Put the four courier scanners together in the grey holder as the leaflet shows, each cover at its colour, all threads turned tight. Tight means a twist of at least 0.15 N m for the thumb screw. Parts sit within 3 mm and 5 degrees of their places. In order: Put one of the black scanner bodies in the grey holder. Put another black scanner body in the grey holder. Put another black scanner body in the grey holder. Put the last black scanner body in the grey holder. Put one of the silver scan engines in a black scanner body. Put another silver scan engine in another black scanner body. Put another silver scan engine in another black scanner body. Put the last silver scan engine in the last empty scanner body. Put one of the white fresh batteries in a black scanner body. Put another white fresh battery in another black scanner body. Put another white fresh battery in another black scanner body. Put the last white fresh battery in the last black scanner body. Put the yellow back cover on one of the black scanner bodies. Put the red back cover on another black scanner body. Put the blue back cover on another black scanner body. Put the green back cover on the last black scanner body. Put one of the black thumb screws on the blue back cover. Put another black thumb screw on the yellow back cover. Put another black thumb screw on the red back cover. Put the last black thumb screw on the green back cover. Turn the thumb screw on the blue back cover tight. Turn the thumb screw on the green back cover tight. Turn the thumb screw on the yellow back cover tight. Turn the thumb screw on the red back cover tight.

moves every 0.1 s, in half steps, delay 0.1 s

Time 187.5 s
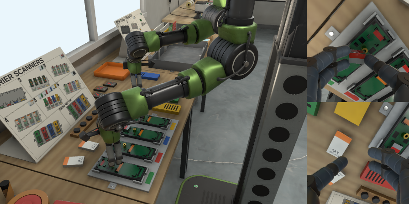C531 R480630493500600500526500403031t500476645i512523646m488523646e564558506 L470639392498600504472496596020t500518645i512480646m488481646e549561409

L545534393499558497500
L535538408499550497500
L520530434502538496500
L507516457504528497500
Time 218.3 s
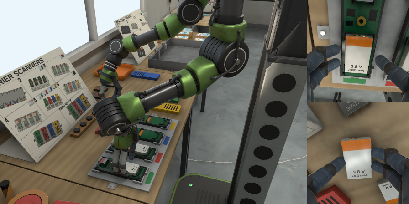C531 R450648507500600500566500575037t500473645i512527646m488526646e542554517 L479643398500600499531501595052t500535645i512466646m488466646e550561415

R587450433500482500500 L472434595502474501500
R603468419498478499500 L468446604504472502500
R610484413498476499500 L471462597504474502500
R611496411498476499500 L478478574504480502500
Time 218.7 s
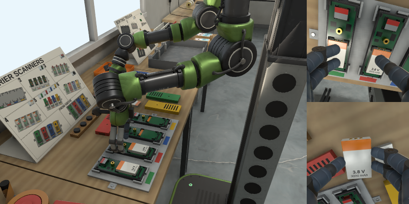C531 R463640496499600501558500581037t500473645i512527646m488526646e556559515 L474633412500600498518501598052t500535645i512466646m488466646e554560414

R611500411500476500500 L485488546502488501500
R610504413500476500500 L491496523502494501500
R610510413498476499500
R603516419498478499500 L501500503502498501500
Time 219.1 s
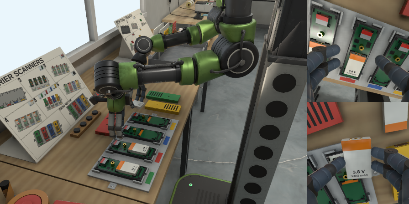C531 R486640478499600501543499590037t500473645i512527646m488526646e576561516 L471630422500600499509501600052t500535645i512466646m488466646e554560413

R589520430498480499500
R566520450498484499500
R541512469
R523504484498496499500
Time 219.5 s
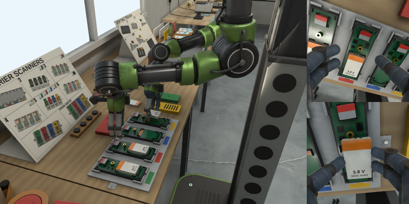C531 R499643467499600501533500594037t500473645i512527646m488526646e580561518 L471630422500600500508500600052t500535645i512466646m488466646e554560413

hold
hold
hold
hold
hold
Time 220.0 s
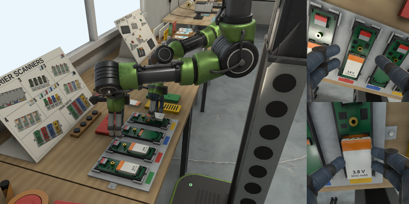C531 R502643465500600500532500595037t500473645i512527646m488526646e581561518 L471630422500600500508500600052t500535645i512466646m488466646e554560413

hold
L503500499
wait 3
R501504498
R501508498503498499500
R501512498
R501514498
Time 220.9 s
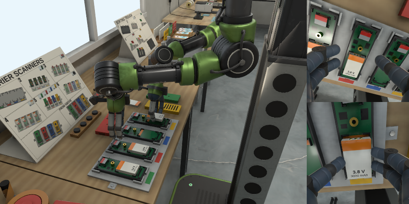C531 R502644465500600500531500595037t500473645i512527646m488526646e581561518 L471630422500600500508500600052t500535645i512466646m488466646e554560413

R502514501
R502512501
R504508502
R502504501
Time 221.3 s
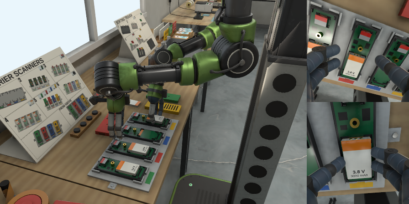C531 R502647464500600501531499595037t500473645i512527646m488526646e579561517 L471630422500600500508500600052t500535645i512466646m488466646e554560413

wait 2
Rt500504499m500496499 Lt500499500i500502500m500502500
Rt500501500i500499500m500499500 Lt500497500
Rt500499500i500501500m500501500 Lt500499500
Rt500498500i500502500m500502500 Lt500497500i500502500m500502500
Rt500497500i500504500m500504500 Lt500501500i500500501m500500501
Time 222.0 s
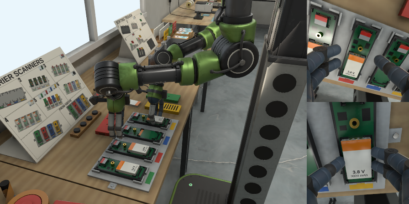C531 R502647465500600501531499595039t500471645i512528646m488527646e579561517 L471630422500600500508500600048t500533645i512467646m488468646e554560413

Rt500496500i500505500m500505500 Lt500500501i500501500m500500501
Rt500495500m500507500 Lm500499500
R503494499i500504500m500506500 L503498504m500500499
R503482499m500503500 L504500529500504500500
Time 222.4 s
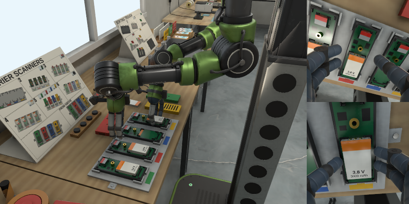C531 R502648465500600501531499595048t500467645i512532646m488533646e579561517 L471630422500600500508500600048t500533646i512468646m488468647e554560413

R505468503t500498501 L506504558500508500500
R512450521500504500500 L507510596500510500500
R524438543500510500500 L509514624500514500500
R540434570500518500500 L511520640502516501500
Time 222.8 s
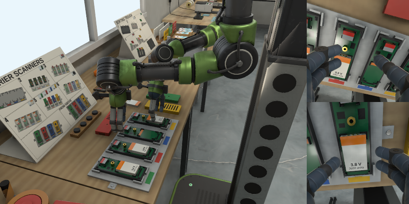C531 R503641466500600501532499595052t500465646i512534646m488534646e582561518 L471631434500600499513501599048t500533646i512468646m488468646e554560411

R550440590500524500500 L511524645502516501500
R557456603500526500500 L511528645502516501500
R556470605500526500500 L511528645502516501500
R559484604500526500500 L511530645502516501500
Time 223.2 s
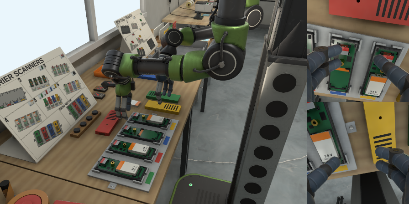C531 R513631485500600500547500588053t500465646i512534646m488534646e602557523 L473637463500600498524501597048t500533646i512468646m488468646e544561411

R556494600500526500500 L509528644504514500500
R551500589502524501500 L509526644504514500500
R541500573502520501500 L509522639503516499500
R528500549502512501500 L509516624502514501500
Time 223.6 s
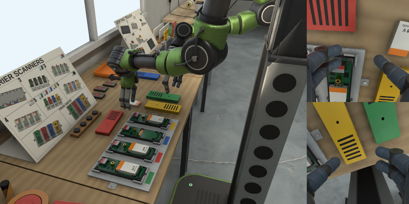C531 R522630502500600500560500580053t500465646i512534646m488534646e616553517 L475642489500600499533501594048t500533646i512468646m488468646e532560420

R516500527500506500500 L506510603502512501500
R508500511 L505504569
L502500538503504499500
L502500514
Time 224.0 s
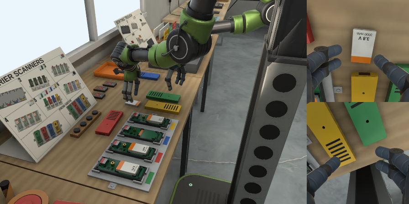C531 R524630505500600499562500578053t500465646i512534646m488534646e618552514 L476644504500600499538501592048t500533646i512468646m488468646e525558430

hold
hold
L501498498
hold
hold
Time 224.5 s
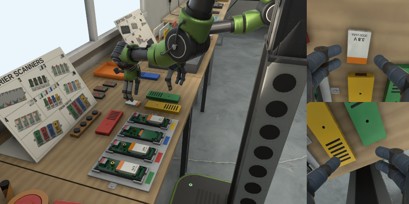C531 R524630505500600500562500578053t500465646i512534646m488534646e618552514 L476644505500600500539500592048t500533646i512468646m488468646e525557430

hold
R501500498
L501498498
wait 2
L501514498
L501528498
L501542498
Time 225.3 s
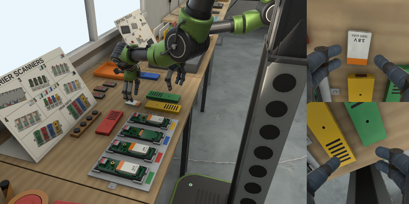C531 R524630505500600500562500578053t500465646i512534646m488534646e618552514 L476645505500600500539500592048t500533646i512468646m488468646e524557430

L500542500
L501534498
L501518498501502503500
hold
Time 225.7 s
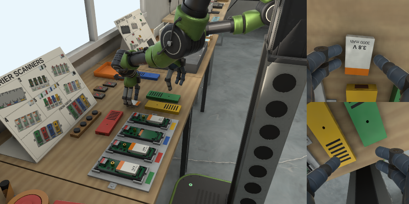C531 R524630505500600500562500578053t500465646i512534646m488534646e618552514 L475652505500600500539500592048t500533646i512468646m488468646e521556434

hold
L503500499500500500500
R501500498
R501500498
Rt500496500i500505501m500504501 Lt500496499i500504500m500504500
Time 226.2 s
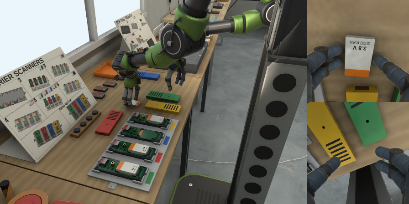C531 R524630505500600500562500578053t500465646i512534646m488534646e618552514 L476652505500600500539500592047t500532646i512468646m488468646e521556433

Rt500493500i500507501m500507501 Lt500495500
Lt500495500i500505500m500504500
Li500504500m500504500
Li500501500m500501500
